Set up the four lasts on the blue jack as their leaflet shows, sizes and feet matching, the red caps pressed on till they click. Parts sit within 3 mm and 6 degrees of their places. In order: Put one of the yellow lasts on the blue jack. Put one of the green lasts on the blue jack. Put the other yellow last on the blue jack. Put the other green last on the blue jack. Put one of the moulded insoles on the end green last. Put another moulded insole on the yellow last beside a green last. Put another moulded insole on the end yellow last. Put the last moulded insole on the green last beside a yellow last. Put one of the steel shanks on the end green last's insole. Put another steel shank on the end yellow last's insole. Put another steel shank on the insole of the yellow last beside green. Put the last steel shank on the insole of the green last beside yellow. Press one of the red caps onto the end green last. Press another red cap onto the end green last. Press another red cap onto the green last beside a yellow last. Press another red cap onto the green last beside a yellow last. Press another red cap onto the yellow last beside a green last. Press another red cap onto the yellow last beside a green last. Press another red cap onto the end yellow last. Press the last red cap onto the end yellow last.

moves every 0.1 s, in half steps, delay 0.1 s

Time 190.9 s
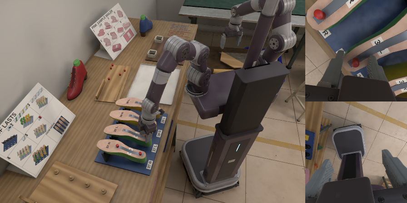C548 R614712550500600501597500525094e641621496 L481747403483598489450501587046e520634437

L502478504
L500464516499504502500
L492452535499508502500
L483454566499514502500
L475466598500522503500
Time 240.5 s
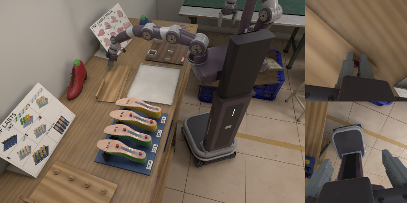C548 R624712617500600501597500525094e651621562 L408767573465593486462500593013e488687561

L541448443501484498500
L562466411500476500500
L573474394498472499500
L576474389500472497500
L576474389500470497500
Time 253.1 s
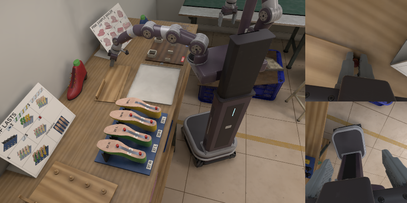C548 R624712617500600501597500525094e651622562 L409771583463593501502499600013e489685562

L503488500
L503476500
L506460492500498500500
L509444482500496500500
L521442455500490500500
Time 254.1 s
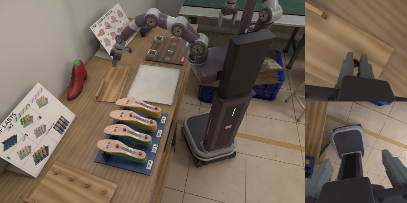C548 R624712617500600501597500525094e651622562 L422754556463593494479498598013e496656548

L555470380498472499500
L554470379497472497500
L554470379497470497500
L555470380498470499500
L555468380498470499500
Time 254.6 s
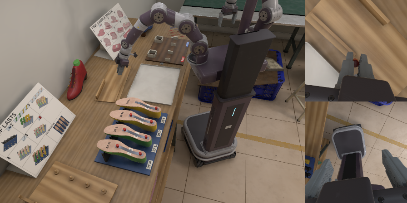C548 R624712617500600501597500525094e651622562 L435747528466593485457499590013e504645537

L555468380498472499500
L555470380498472499500
L555470380498470499500
L555470380498470499500
L554468382498472499500
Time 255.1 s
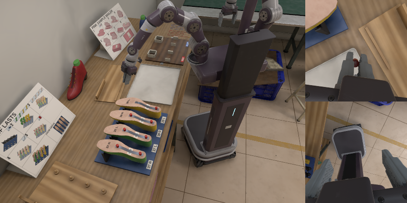C548 R624712617500600501597500525094e651622562 L451738493471593476433498574013e516636521

L556472383498472499500
L554474385498472499500
L549484395498474499500
L542494410498478499500
L532502431498482499500
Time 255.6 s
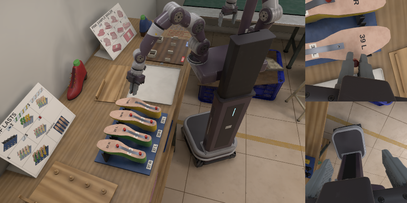C548 R624712617500600501597500525094e651622562 L465734465478593471418499557013e522634510

L523504452498488499500
L514502473498492499500
L508500491
L504498498
L502498501499500502500
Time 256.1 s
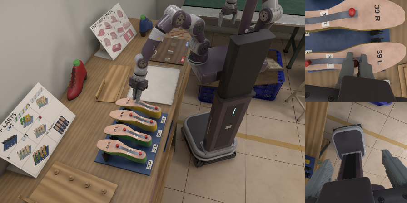C548 R624712617500600501597500525094e651622562 L468735458481593469414499552013e522635506

L502498501
hold
L502500501
L499504504
L498508506
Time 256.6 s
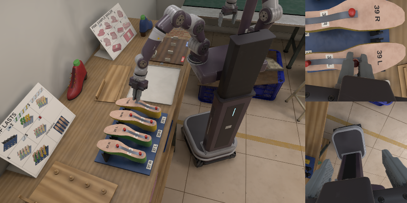C548 R624712617500600501597500525094e651622562 L468735458480593469414499552013e522635506

L498510506
L499506504
hold
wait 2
L502498501
L500500503
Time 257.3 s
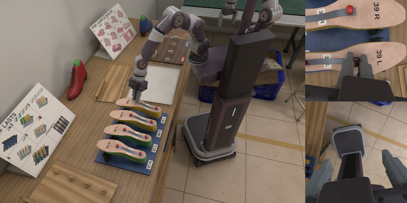C548 R624712617500600501597500525094e651622562 L467737459480593469414499552013e521636506

hold
hold
hold
L503502503
L504506501
Re500500500 L503510500e491500492
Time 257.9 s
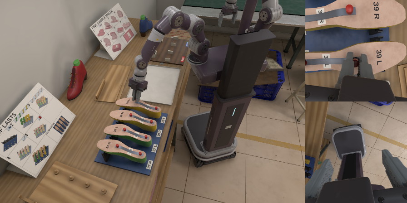C548 R624712617500600501597500525094e651622562 L467738459480593469414499552013e521637506

L502510501
hold
hold
hold
L502498501
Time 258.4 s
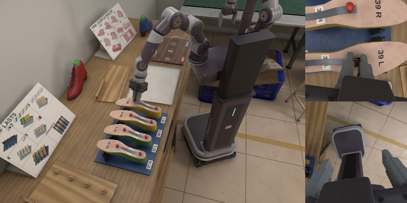C548 R624712617500600501597500525094e651622562 L467740459480593469414499552013e520637505

L502500501
L502504501
L502510501
L503512503
L502518504
hold
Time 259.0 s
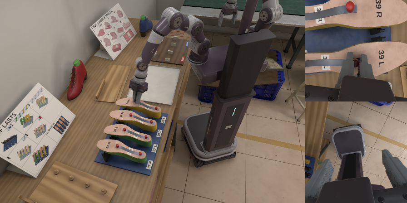C548 R624712617500600501597500525094e651621562 L467740459479593468414499552013e519637505

hold
L500512503
L500506503
L500500503
L500494503
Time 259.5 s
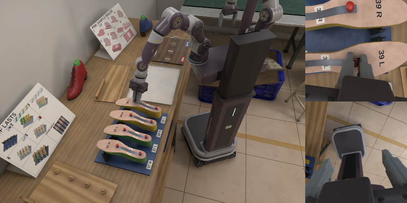C548 R624712617500600501597500525094e651622562 L467740459480593468414499552013e519637505

L500492503
hold
hold
L502496501
L502498501
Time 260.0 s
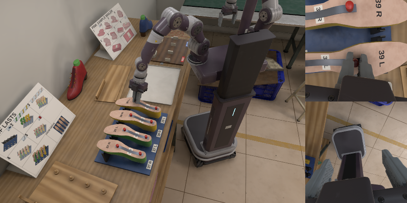C548 R624712617500600501597500525094e651622562 L467740459480593469414499552013e519637505

L503500503
hold
hold
hold
L503500503500500500540
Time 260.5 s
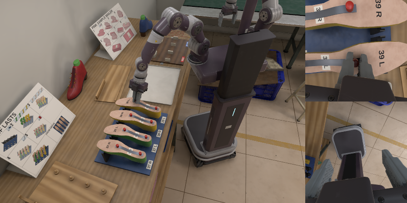C548 R624712617500600501597500525094e651621562 L467740459480593468414499552013e519637505

L503500503500500500540
L502498501500500500526
hold
hold
hold
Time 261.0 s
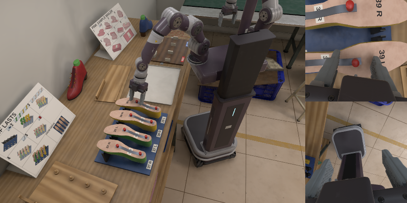C548 R624712617500600501597500525094e651622562 L467741459480593469414499552059e519637505

L502496501
L502486501
L502474501
L502458501500496500500
L502444501501490498500
L501430498503478500500
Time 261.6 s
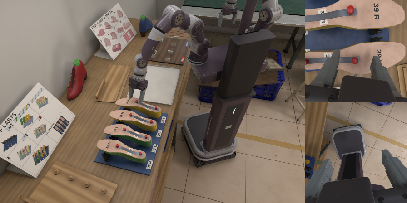C548 R624712617500600501597500525094e651622562 L467734459481593468413499550059e521635506

L503424497504468498500
L501430496503468497500
L500444497501472498500
L501460498501478498500
L501474498501486498500
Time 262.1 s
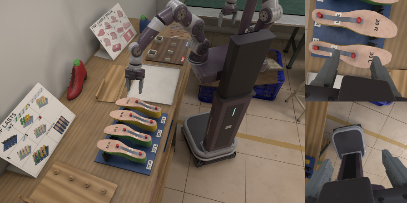C548 R624712617500600501597500525094e651622562 L467717458490594467404499527059e524630510

L501486498
L502494501500498500500
hold
hold
hold
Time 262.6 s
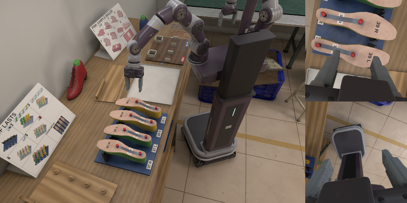C548 R624712617500600501597500525094e651622562 L467715458492594467402500522059e524630510

hold
hold
hold
hold
hold
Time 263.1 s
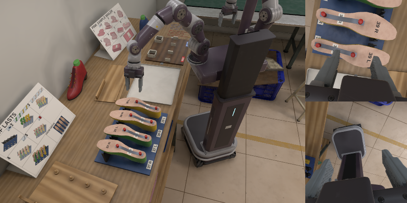C548 R624712617500600501597500525094e651622562 L467715458492594467403500522059e524630510

done
